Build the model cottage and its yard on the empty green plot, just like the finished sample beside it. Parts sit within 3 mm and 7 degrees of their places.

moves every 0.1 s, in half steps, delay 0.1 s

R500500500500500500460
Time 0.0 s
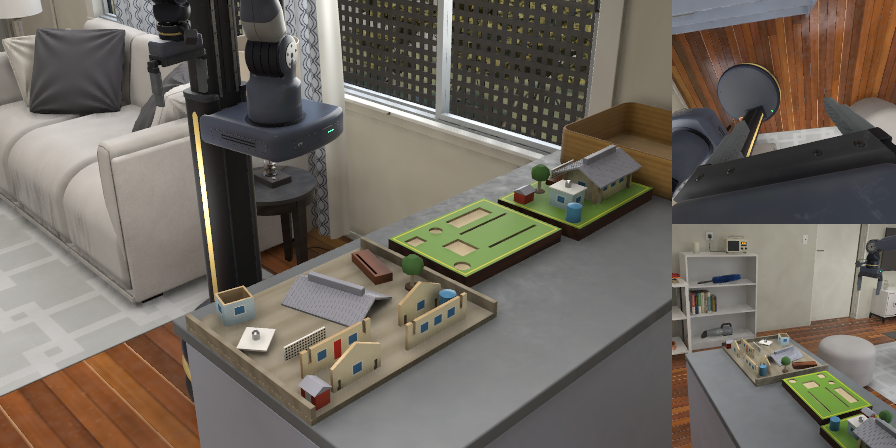C526 R417625671500600500436500423110e449537743

R512502490500500500460
R531508470500502500460
R550514451500502500460
R564516437500504500465
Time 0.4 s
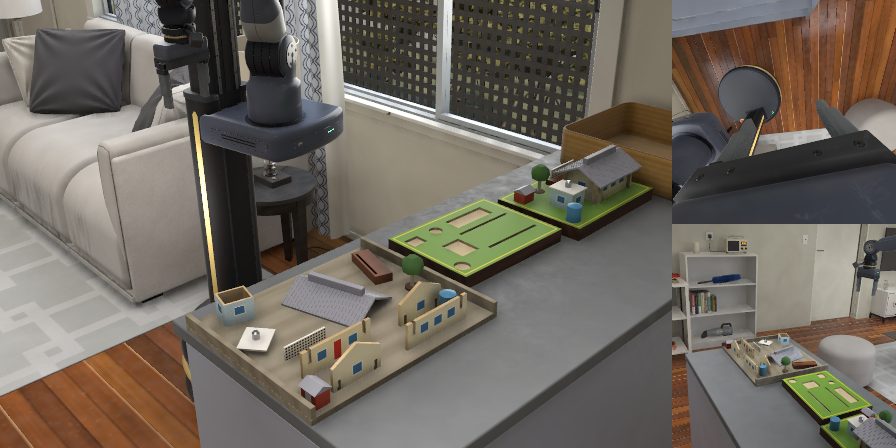C526 R423627665500600500436500423080e449538739

R574520426500504500500
R576520424500504500500
R578520423498506500500
R576520426498506500500
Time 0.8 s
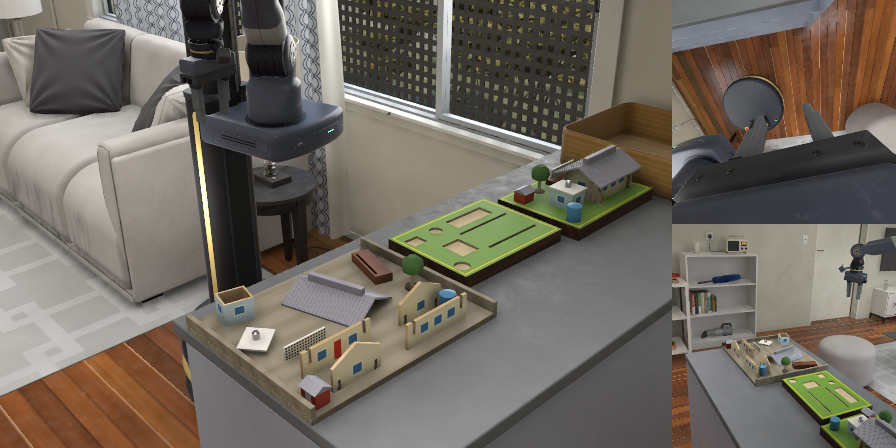C526 R440631648499600500433500426054e452543726

R576520426500506498500
R576520426500506498500
R578522423498506500500
R576520422498504500500
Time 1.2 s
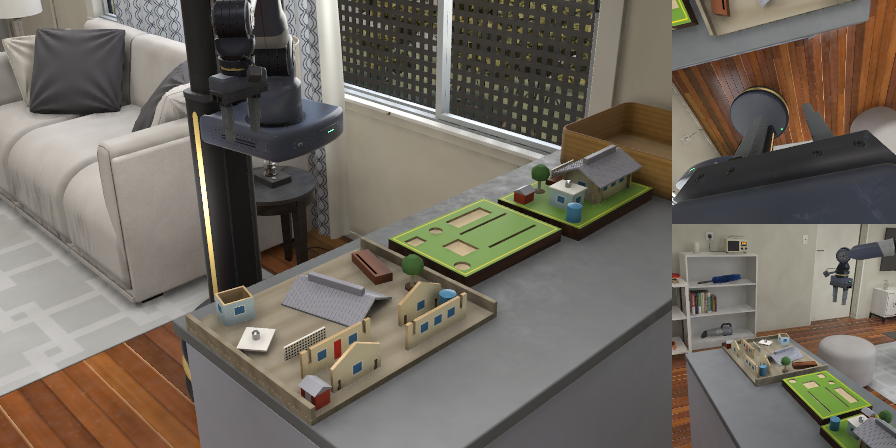C526 R457636631500600500429500429054e458551711

R574520426498504500500
R576520426498506500500
R576520426500506500500
R574520426500504498500
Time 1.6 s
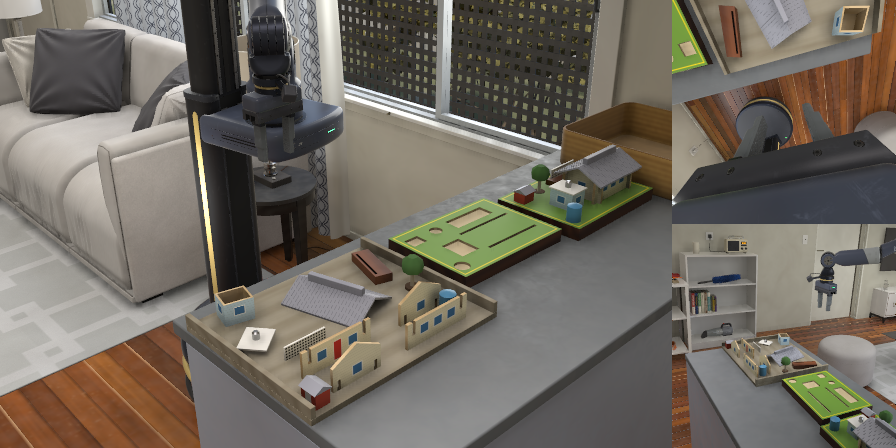C526 R474640615499600501427500432054e465564697

R567518433498504498500
R557514444
R545510456498502500500
R533508469
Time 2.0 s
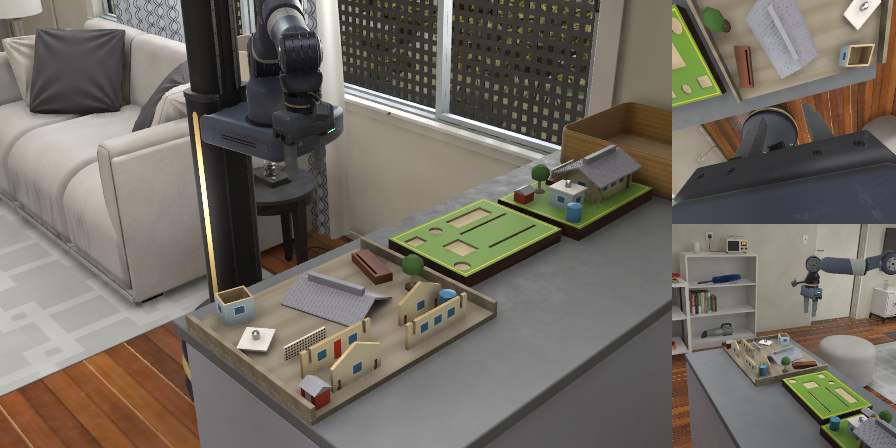C526 R487644602500600501425500434054e472582685

R517502482
hold
R500498500
hold
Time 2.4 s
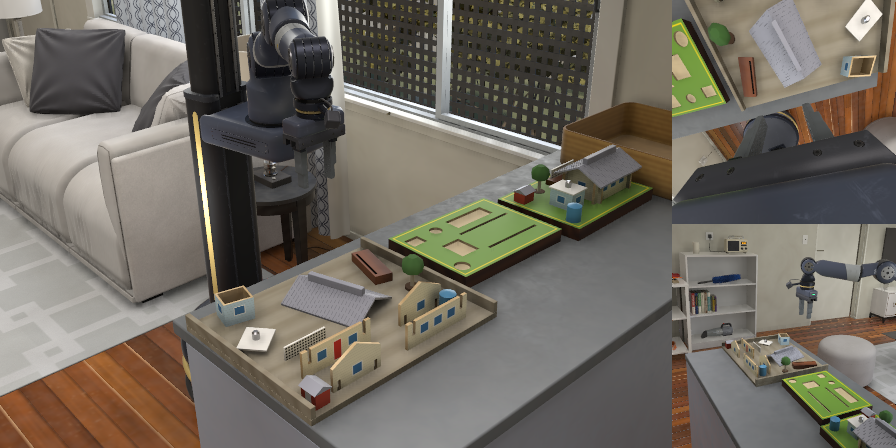C526 R490645599500600500425500434054e473588682

R500498502
R507510505500504500500
R519530509500506500500
R533554511500510500500
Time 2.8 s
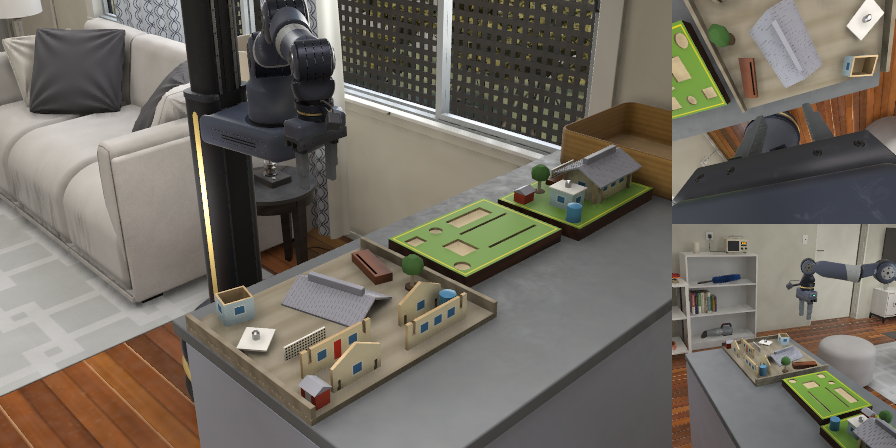C526 R492648600500600500423500436054e474588682

R542570514500516500500
R548580517500520500500
R552586518498522500500
R548584515498520500500
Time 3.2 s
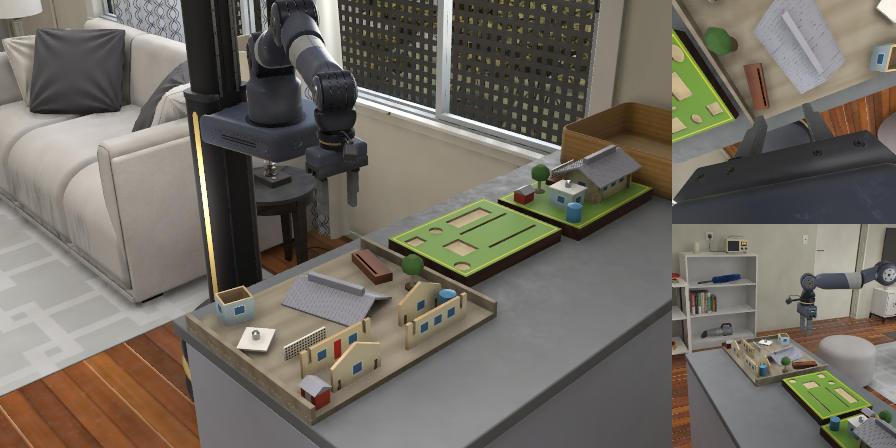C526 R502666603500600500415500447054e480590683

R546582515500520500500
R541576512500518500500
R537568512500514500500
R527550510498508498500
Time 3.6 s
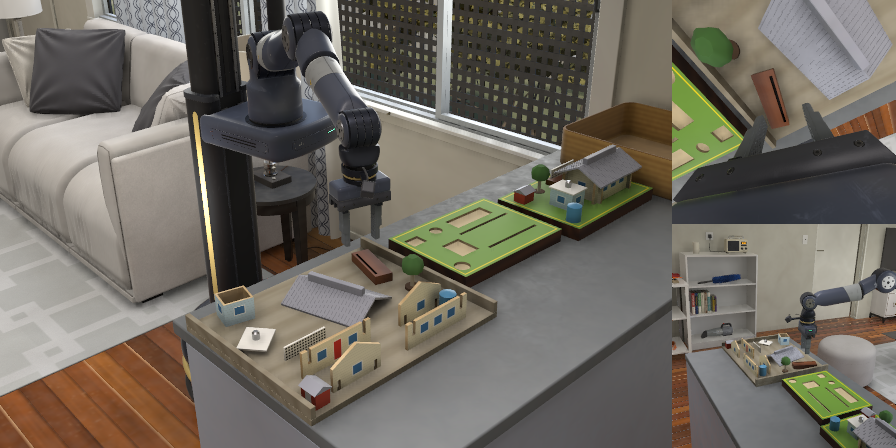C526 R512683605499600500409500459054e486598681

R517536509
R509520505
R504506503500500500500
hold
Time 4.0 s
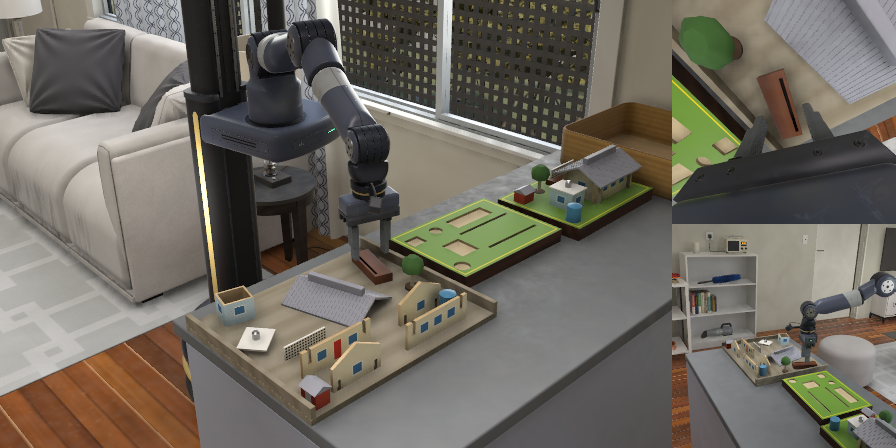C526 R514689606500600500408500460054e487600681

hold
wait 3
R499496504
hold
hold
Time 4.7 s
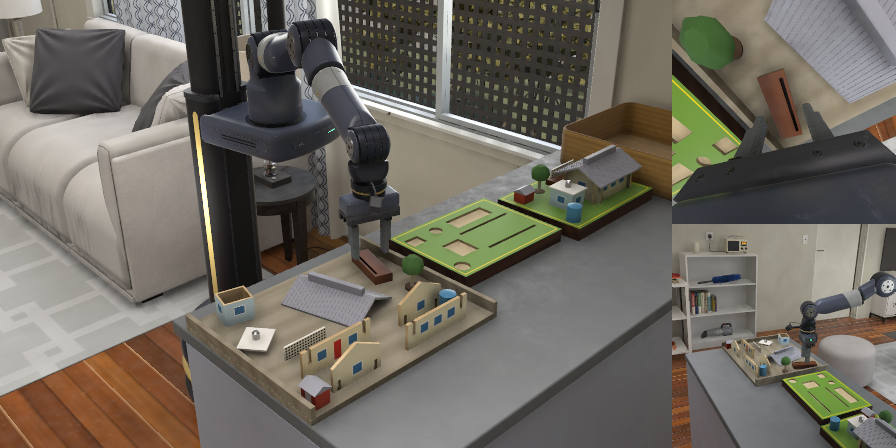C526 R514688607500600500408500460054e487600681

R498500502
R500512500
R502524500502498500500
R502528500
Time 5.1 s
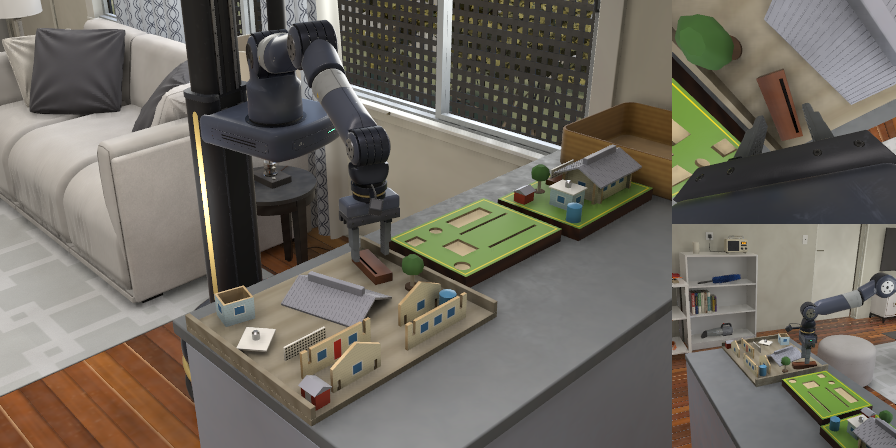C526 R515691607500600501408500460054e487603680

R500522500
R500518500
R500512500
R500506502
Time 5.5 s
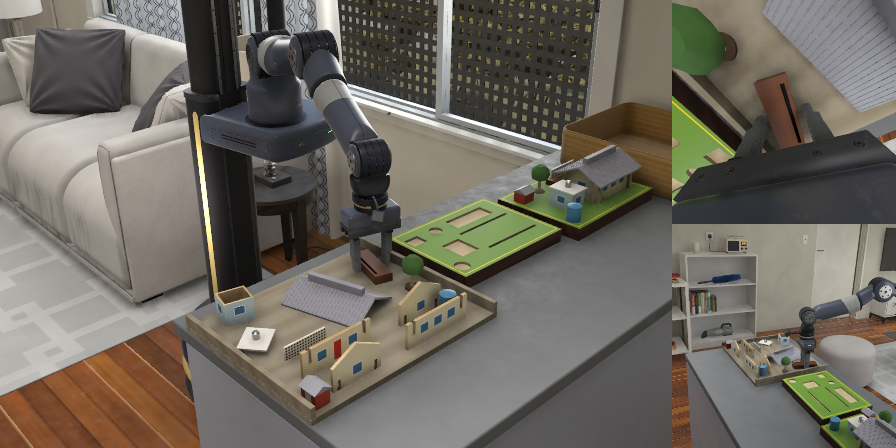C526 R515696606500600501409500460054e488606680

hold
hold
R498498502498500500472
hold
R500498502
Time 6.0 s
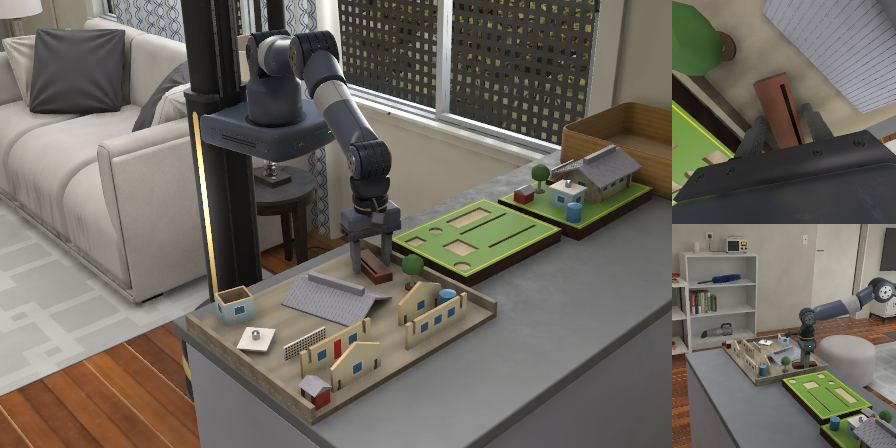C526 R515696606500600500409500459048e488605680

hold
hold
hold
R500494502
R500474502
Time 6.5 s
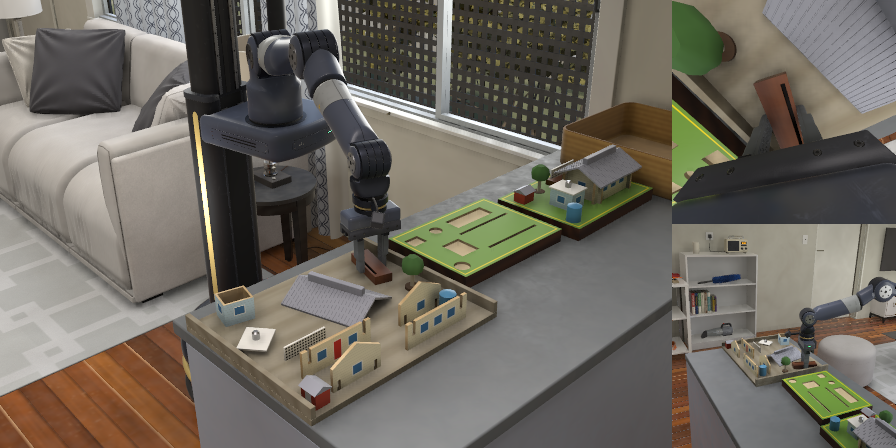C526 R515696606500600500409500460037e488605680

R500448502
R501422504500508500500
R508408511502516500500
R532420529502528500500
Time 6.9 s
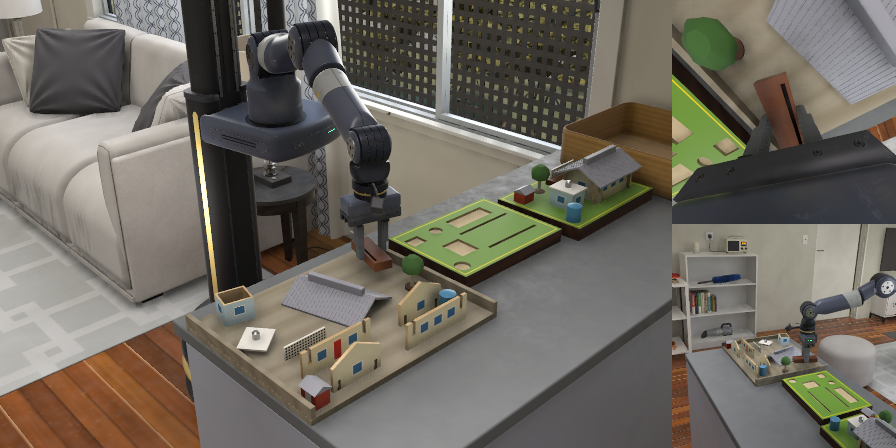C526 R515683607500600500407500463037e487596682

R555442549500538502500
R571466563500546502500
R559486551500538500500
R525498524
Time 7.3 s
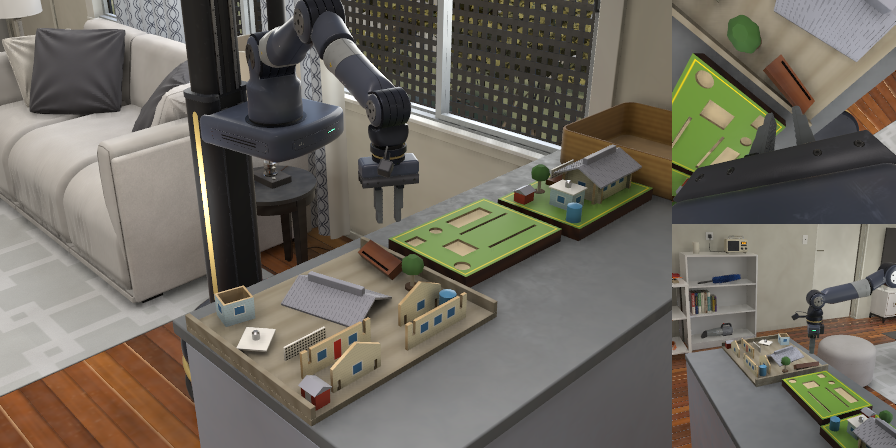C526 R528673617499600500400499492026e494586689

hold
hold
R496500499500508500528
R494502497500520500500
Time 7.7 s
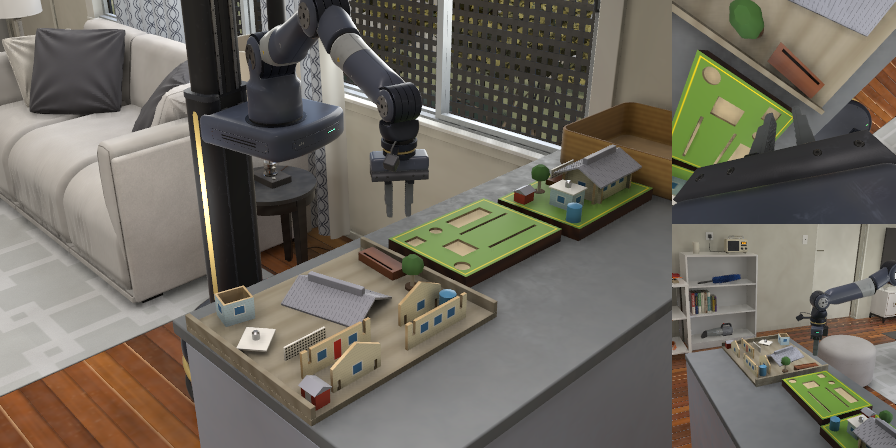C526 R529673619500600500400500496026e494586690

R491504495500528500500
R489506492500532500500
R489506492500534500500
R489506494500538500500
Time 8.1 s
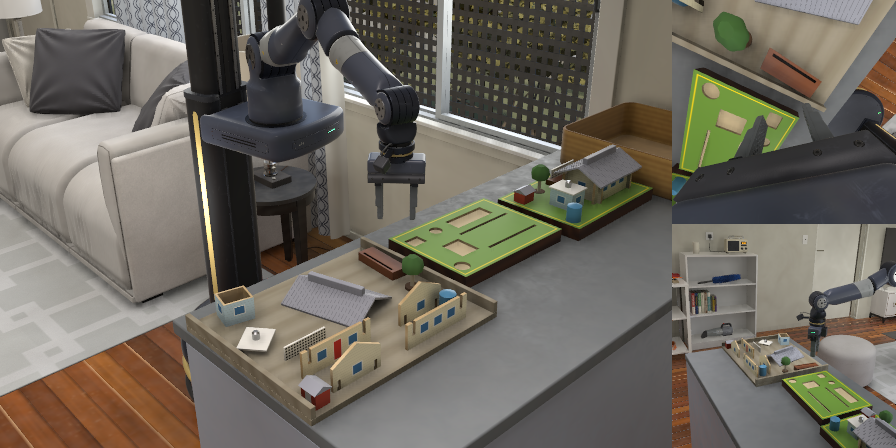C526 R528674617499600501402499518054e493588688

R491504495498538500500
R491504495498538500500
R491504495500536500500
R491504495500536500500
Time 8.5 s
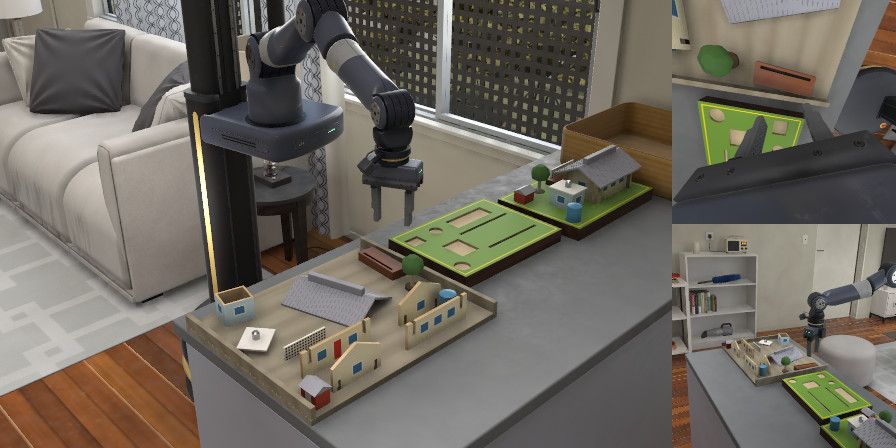C526 R526676616500600500411500546054e492589687

R493504495500536500500
R491504495500538500500
R491504495500536500500
R493502495500536500500
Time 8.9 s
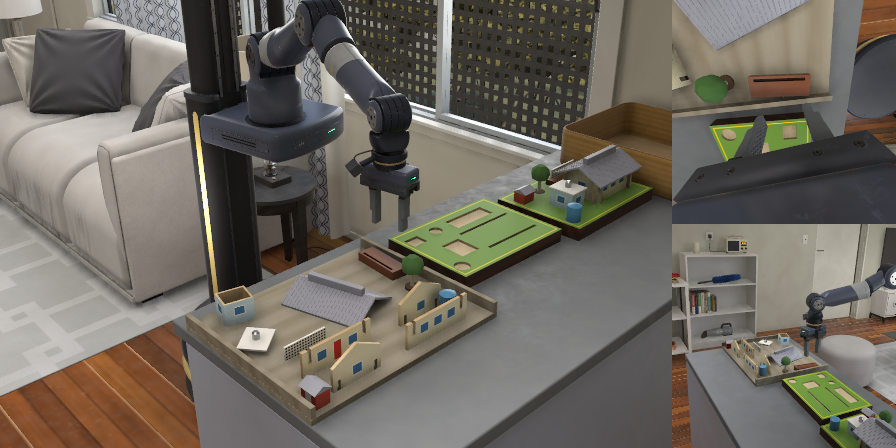C526 R524677614500600501427499569054e491591686

R493502495498536500500
R493504495498536500500
R492504497500538500500
R492504497500538500500
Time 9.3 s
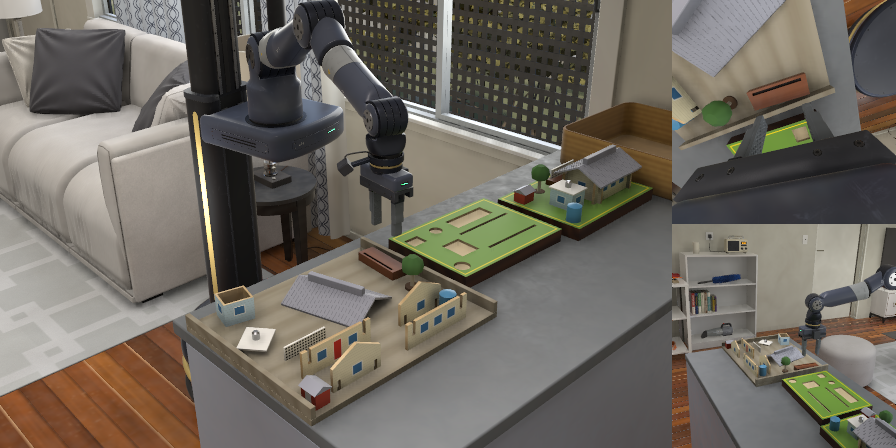C526 R523678613500600500449500586054e491592685

R493504495500536500500
R493504495500536500500
R492504497500536500500
R490504497498538500500
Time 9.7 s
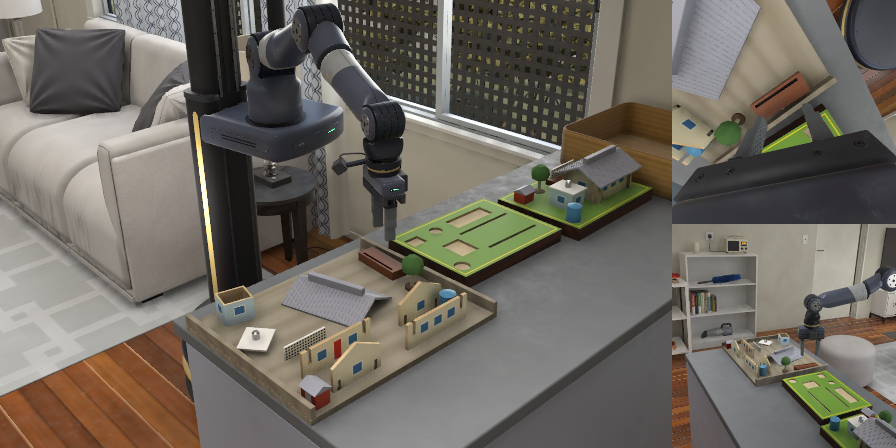C526 R521679611500600501475499597054e490593685

R493504495498536500500
R493504495500536500500
R492506497500536500500
R492506497500536500500
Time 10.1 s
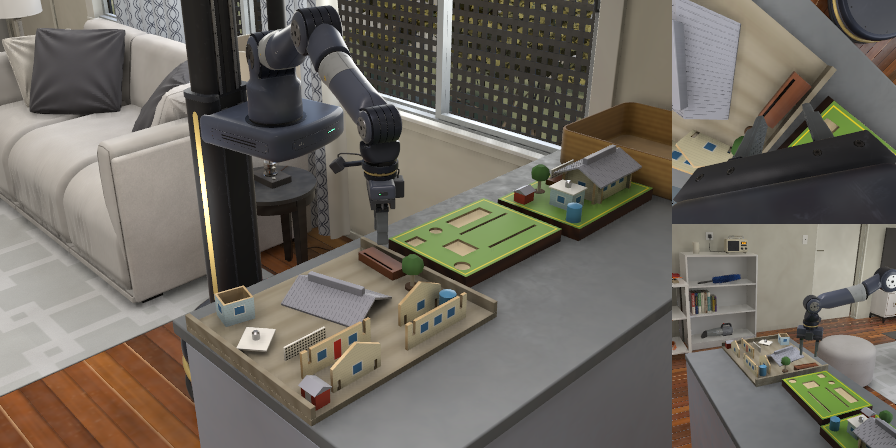C526 R520681610500600500504500600054e489595684

R494506497500538500500
R494506497500538500500
R492506497500536500500
R492506497498536500500
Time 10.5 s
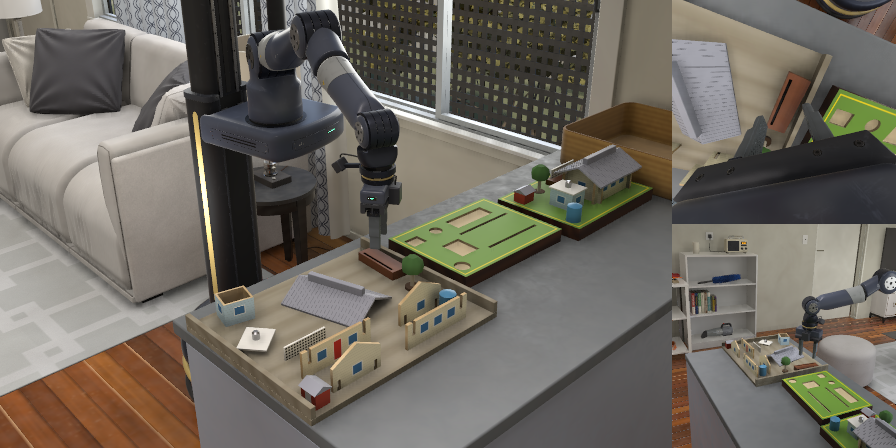C526 R518682609500600500532500595054e489596683

R493508495498536500500
R493508495500536500500
R494508497500536500500
R494508499500536500500
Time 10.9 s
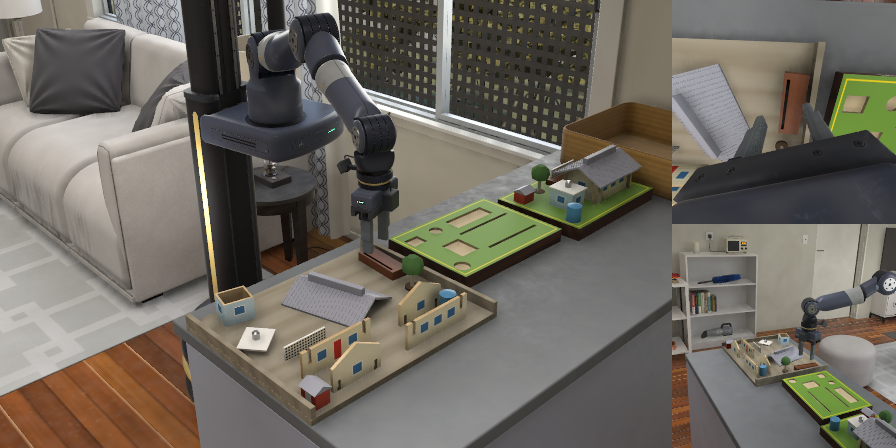C526 R517685607500600500557500582054e488598682

R492510497500536500500
R492512497500534500500
R494514497500528500500
R494514497500520500500
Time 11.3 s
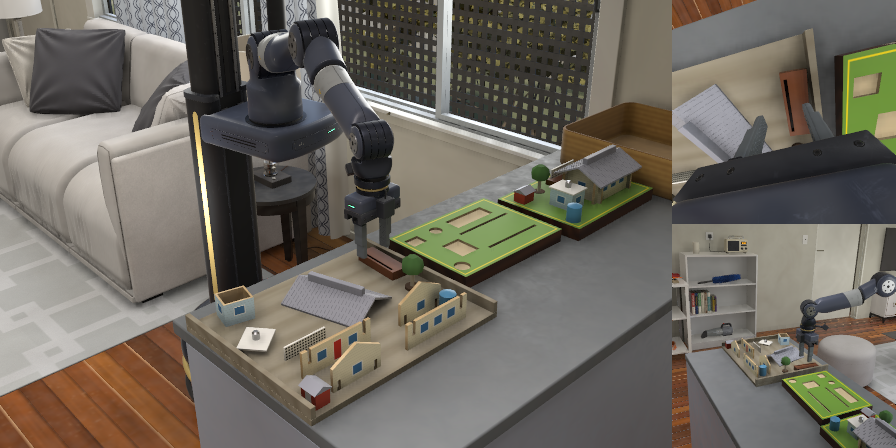C526 R516687606500600500577500564054e488601681

R492520497500512500500
R492522497
R496514497
hold
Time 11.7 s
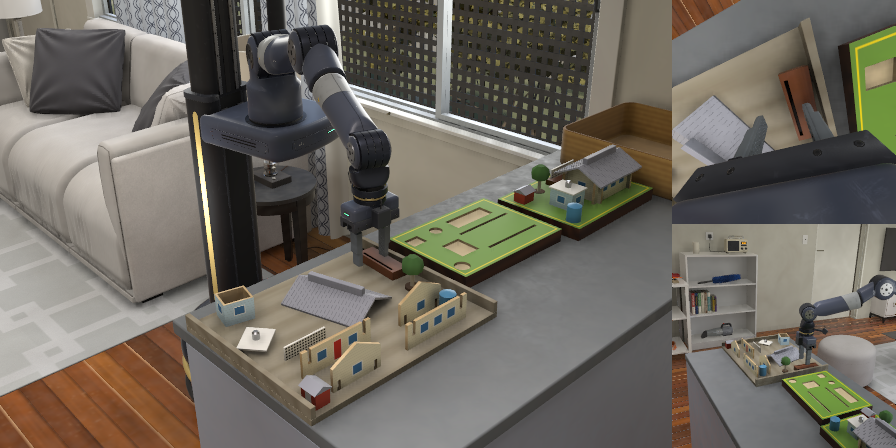C526 R514692605500600500581500558054e487604680

hold
hold
R499500504
R501500504
R501500504
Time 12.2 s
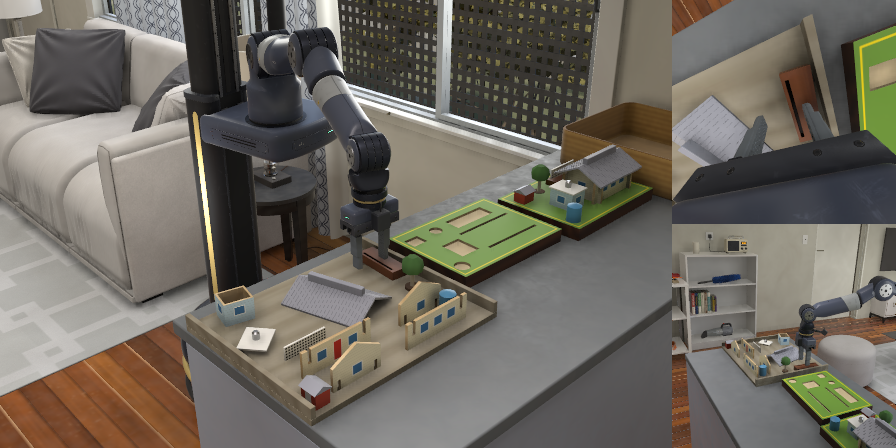C526 R514692606500600500581500558054e487604680

R502502502
hold
R500502502
R498504502
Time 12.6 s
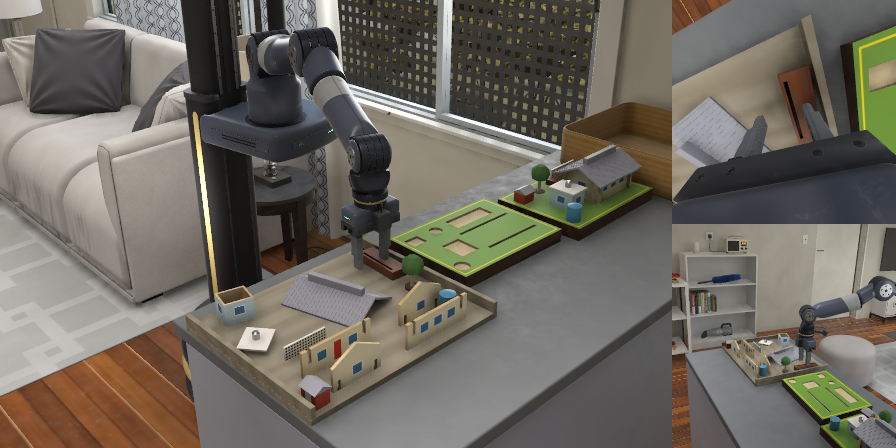C526 R515693606500600500581500558054e488604680

R496504499
R492502497
R489502494
R487502494
R488502496
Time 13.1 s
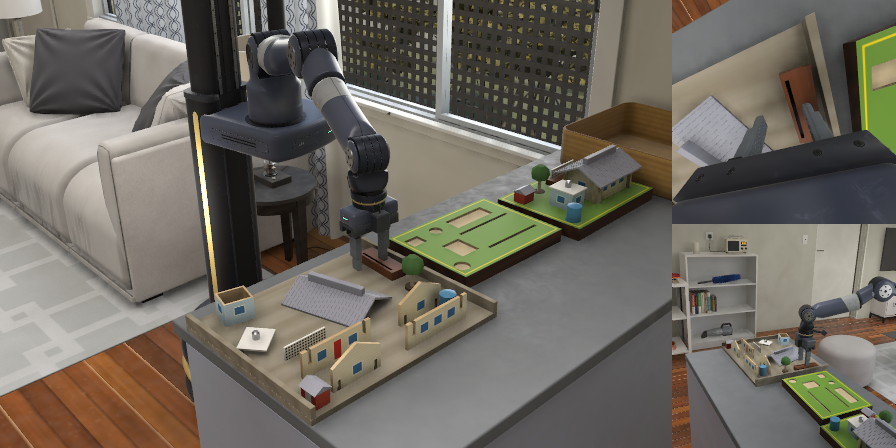C526 R514693604500600500581500559054e487606679

R488502496
R488502496
hold
hold
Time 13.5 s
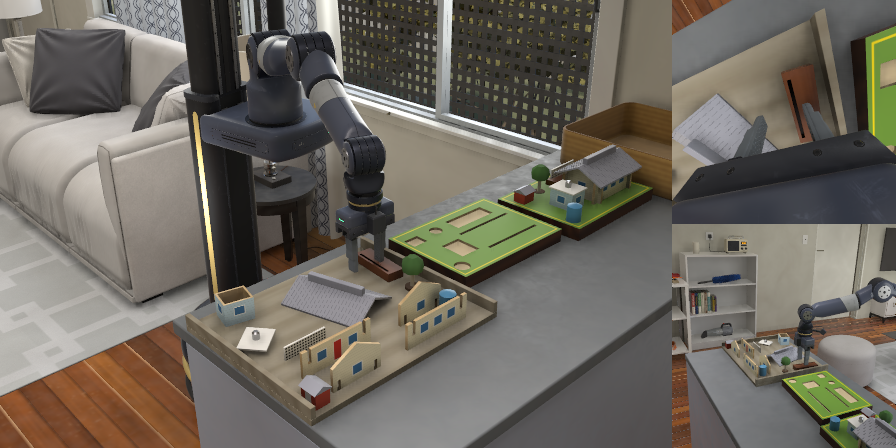C526 R512693603500600500581499558054e486606679

hold
R501494504500500502493
R509486509
R520486517498502500500
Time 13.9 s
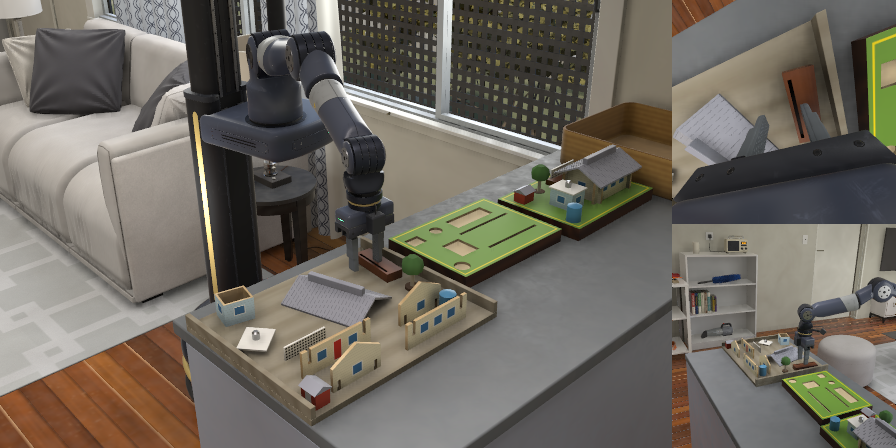C526 R513692604500600500581500558047e486605679

R525494522498506500500
R523498520
R518498515500504500500
R509496507500502500500
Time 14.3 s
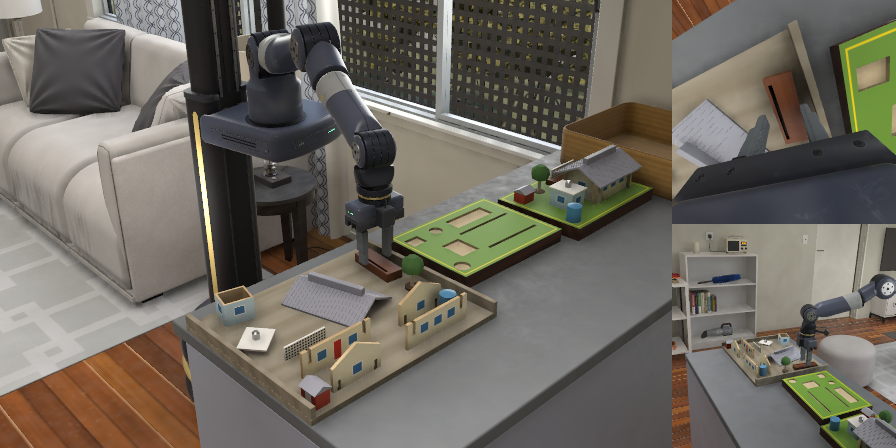C526 R518691608500600500583500556047e489601681

hold
hold
hold
R498512502
R500524502
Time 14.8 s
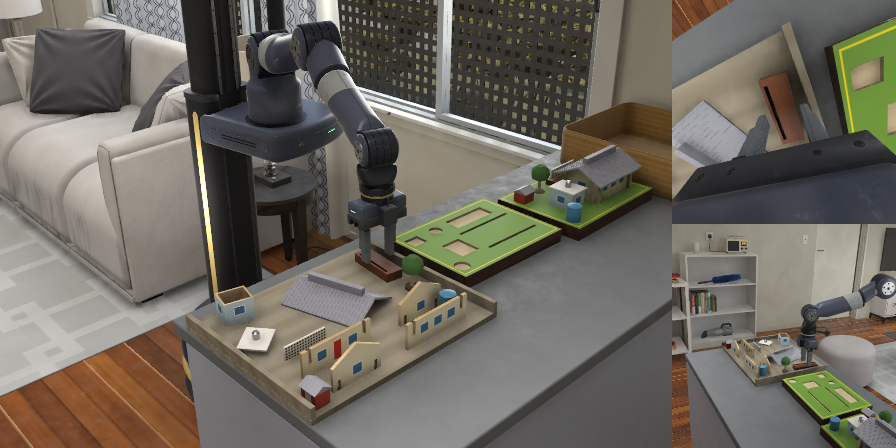C526 R518692608500600500583500556047e489602681

R500524502
R500516502
hold
hold
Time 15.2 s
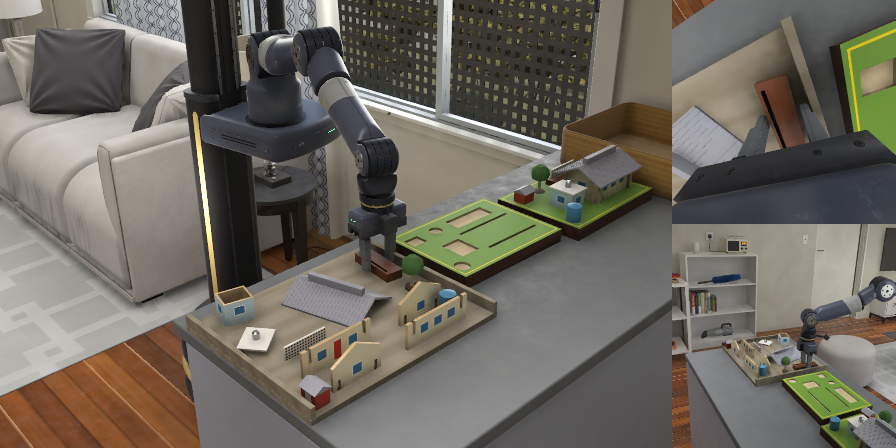C526 R518696608500600500583500556047e490604681

R500498502
hold
R500498502500500498479
hold
hold
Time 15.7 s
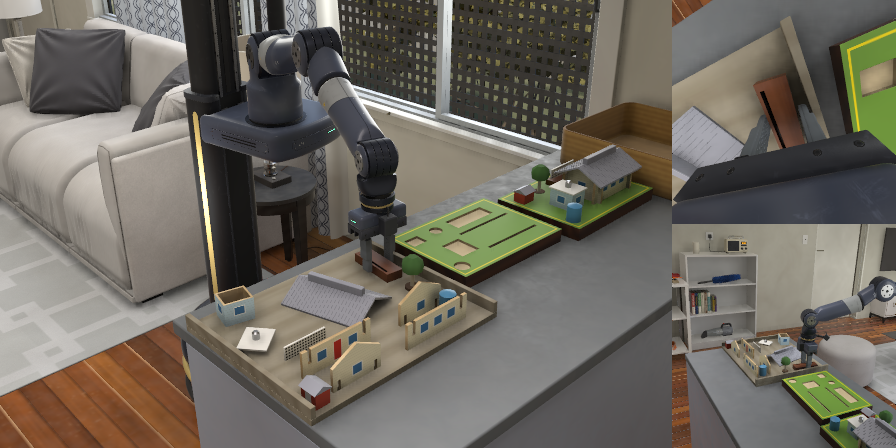C526 R518696608501600500583500556038e489604681

hold
R498494502
R498474502500498500500
R500454502500492500500
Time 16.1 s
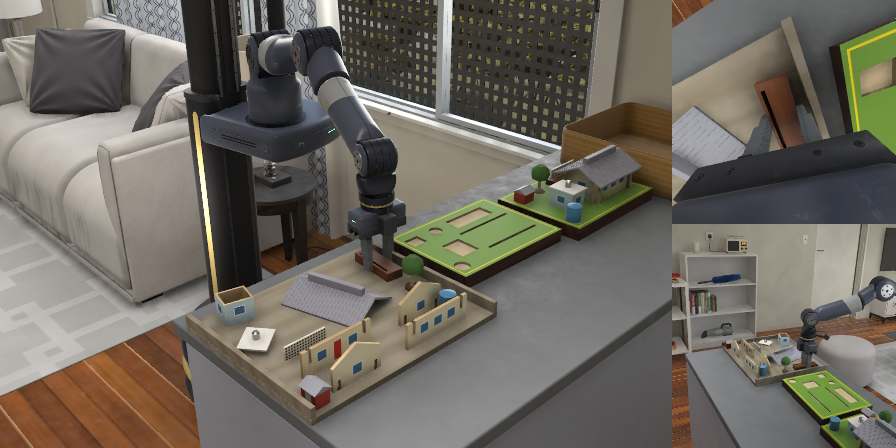C526 R518694608501600500583500556037e489603681

R501446504500472500500
R505450505500454500500
R507454507500444500500
R510458512500442500500
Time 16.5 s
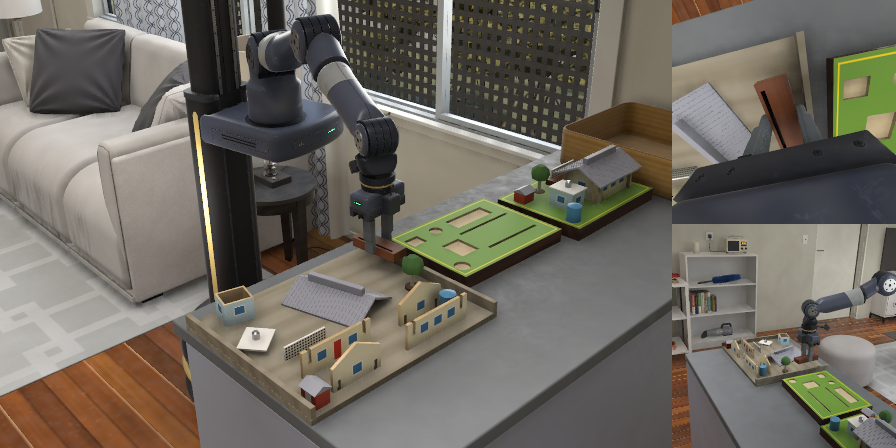C526 R519683609501600500562500578037e489597683

R514462516500442500500
R518466517500444500500
R519472519500442500500
R519478519500444500500
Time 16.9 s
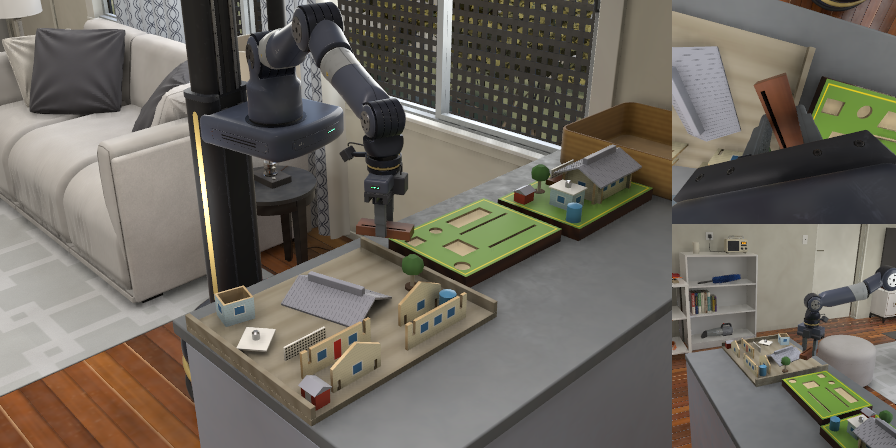C526 R523676612500600500523500597037e491591686

R521482521500444500500
R523486522500444500500
R525490524500442500500
R523492524500442498500
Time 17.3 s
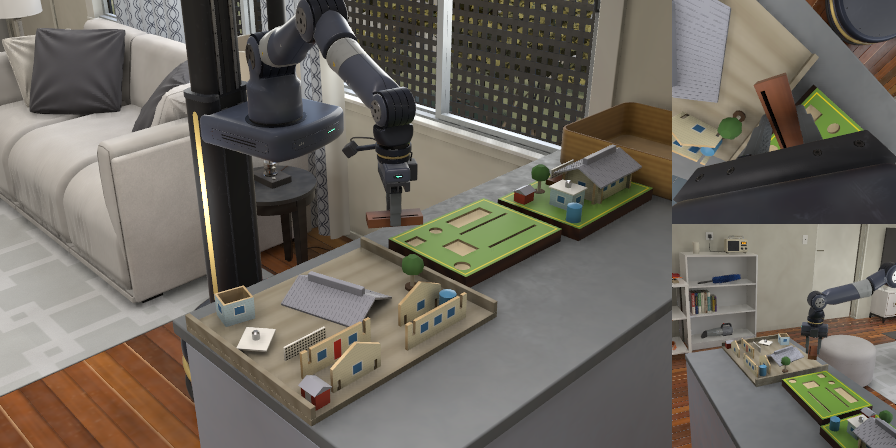C526 R528674617500600500480500598037e493587689

R523492522500442498500
R521496521500444500500
R523496522500444500500
R523496524500442500500
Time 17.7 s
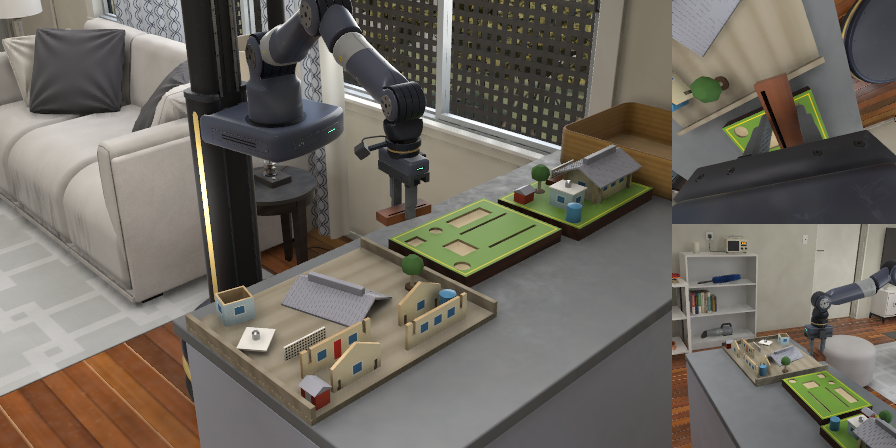C526 R533673621500600500440500580037e496585691

R521496521500442500500
R521496521500442500500
R521498521500444500500
R521498521500444500500
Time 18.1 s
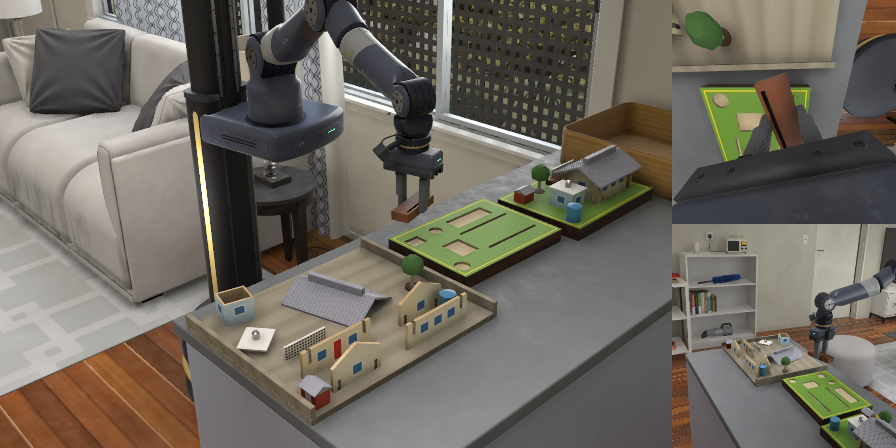C526 R538673626500600500411500546037e498583694

R521496519500444500500
R521496521500442500500
R521498521500442500500
R521498521500442500500
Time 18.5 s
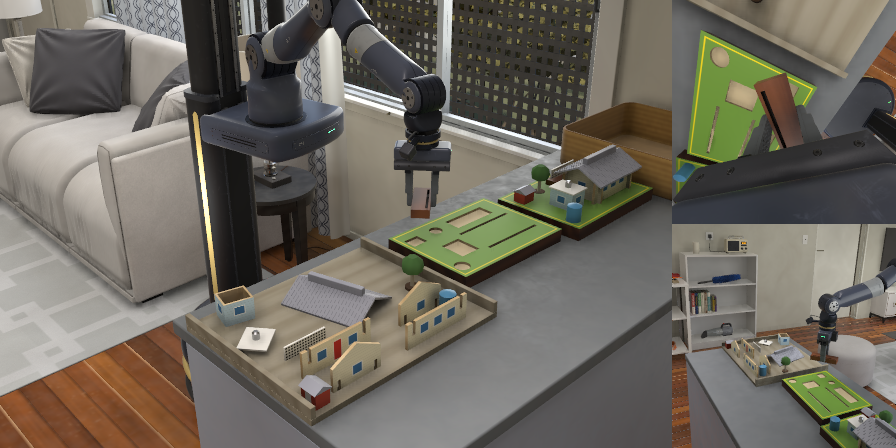C526 R543672630500600500400500504037e501582696

R521498521500444500500
R521498521500444500500
R521500521500444500500
R523500522500442500500
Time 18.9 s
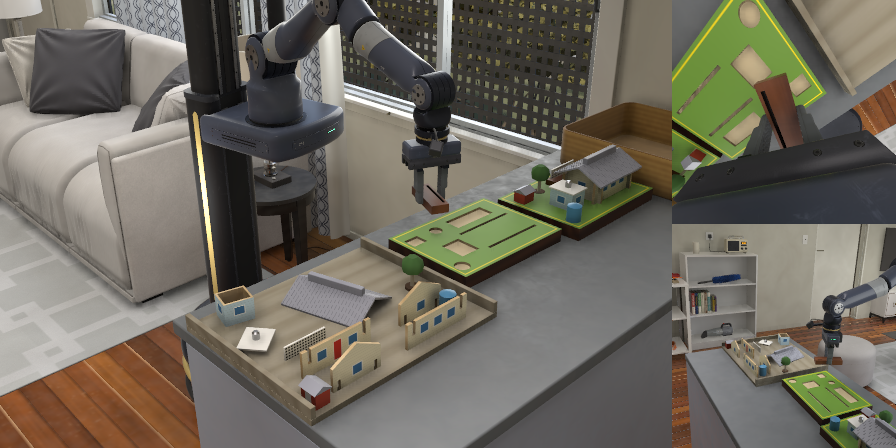C526 R548673635499600500408499461037e503581698

R521498519500444500500
R521498519500444500500
R523500522500442500500
R521500521500444500500
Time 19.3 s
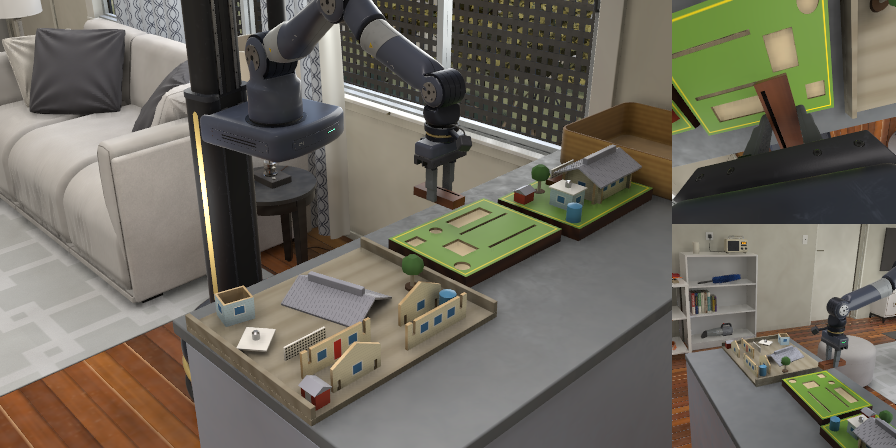C526 R553673639499600500433499426037e506581700

R521500521500444498500
R523502524500442498500
R523504524500442500500
R525506522500442500500
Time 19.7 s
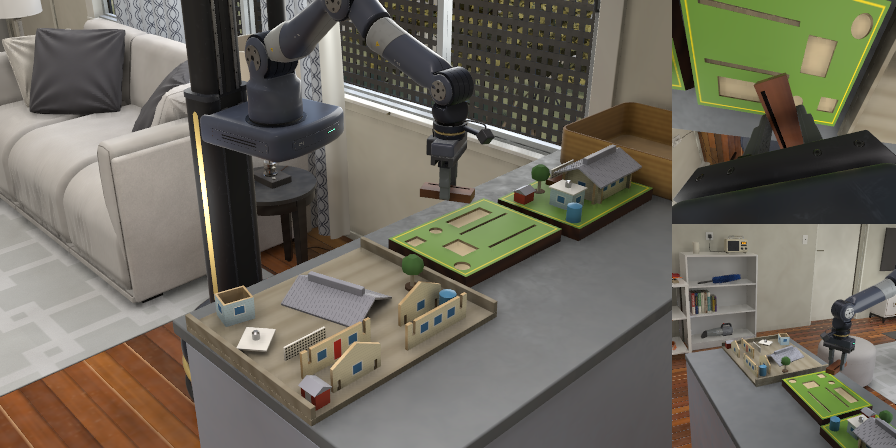C526 R559674644500600500471500404037e509580703

R525510522500444500500
R523512522500444500500
R523516522500444500500
R521520521500444500500
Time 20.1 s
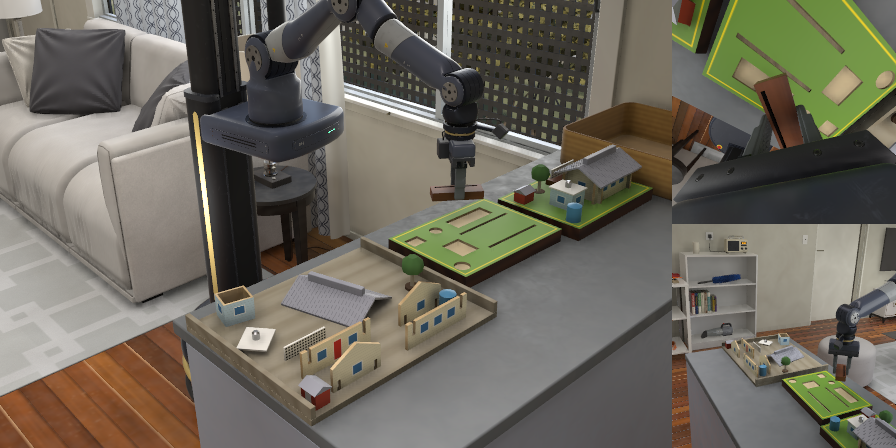C526 R564677649500600500515500401037e512582705

R521524521500444500500
R521528521500444498500
R516528517500452498500
R512528514500462500500
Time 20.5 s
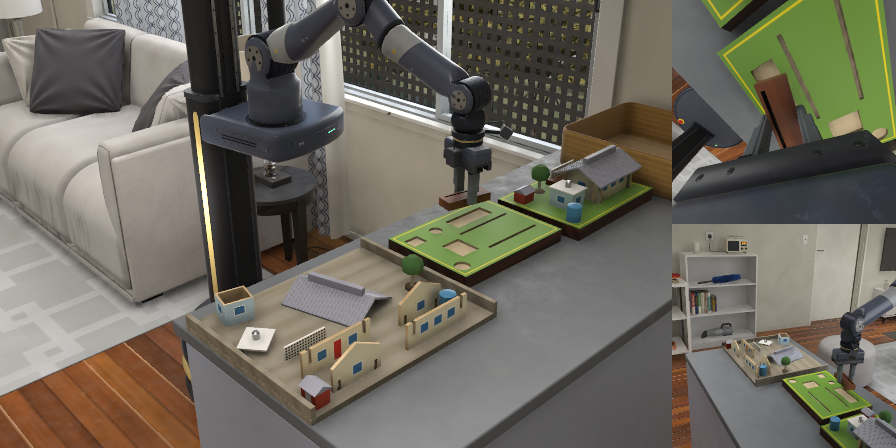C526 R569683653500600500553500415037e515585706

R512526512500474500500
R509522509498488500500
R503512505
R500504502500500500500
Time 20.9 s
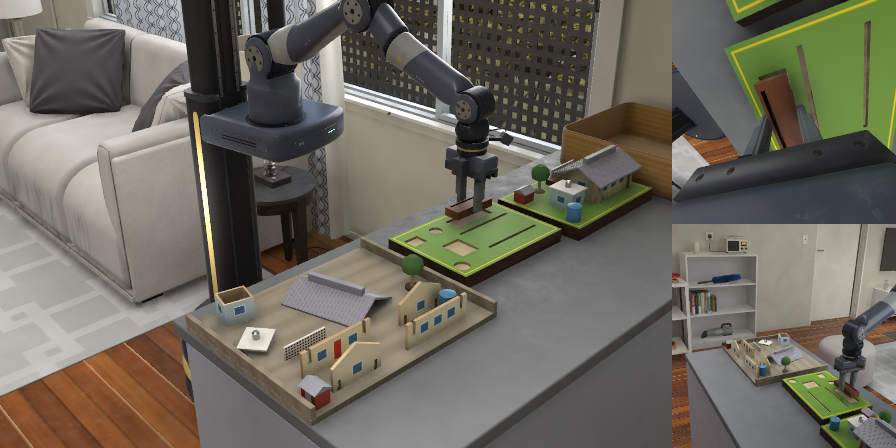C526 R571688655500600499563499422037e518587706

hold
hold
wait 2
R498496500
hold
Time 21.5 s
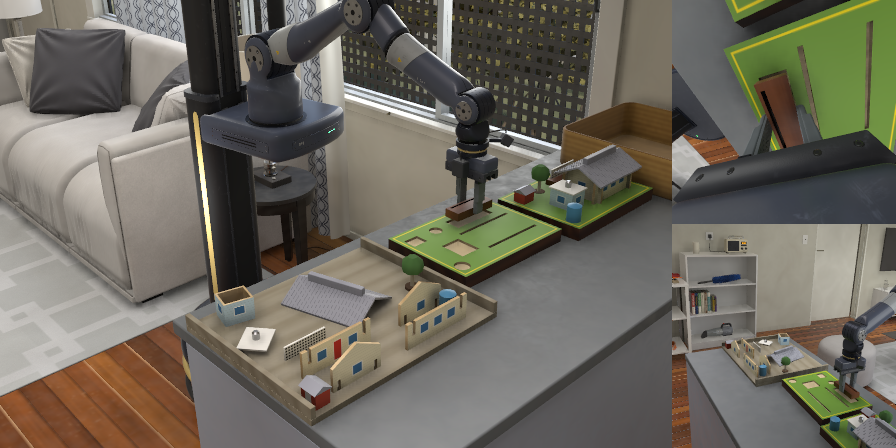C526 R571688655500600499563500422037e518588706

hold
hold
R502506500499498496500
R506512501497498491500
R504510503497500491500
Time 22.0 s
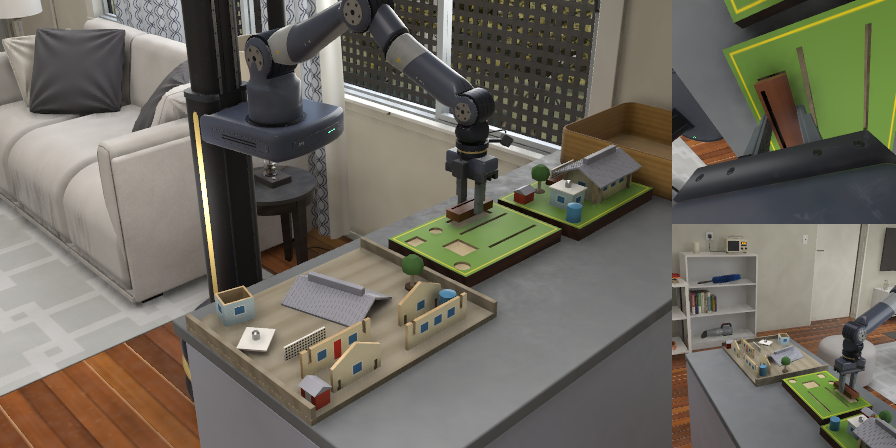C526 R572690655503600498563497423037e517588706

R500506502497500493500
R498506502499500496500
R498508502
R496506501
